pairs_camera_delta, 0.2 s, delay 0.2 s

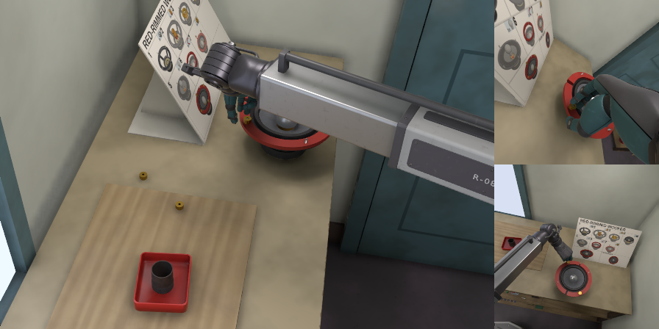R -18 -115 1435, -6 71 70, 49 -59 64, 25, tips 15 28 122, 24 68 123, 6 67 123, -9 32 78, -18 32 70. Base. Camera 1059, 7 -72 -70

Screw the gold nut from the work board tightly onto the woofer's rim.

position x=-58 y=+46 z=-58 rotation rx=+2.2 ry=-31.0 rz=-30.0 grip=+1 thumb thumb_x=+0 thumb_y=+0 thumb_z=+0 index index_x=+0 index_y=+0 index_z=+0 middle middle_x=+0 middle_y=+0 middle_z=+0 ring ring_x=+0 ring_y=+0 ring_z=-1 little little_x=+1 little_y=+1 little_z=+0 | base forward=+0 left=+0 turn_left=+0.0
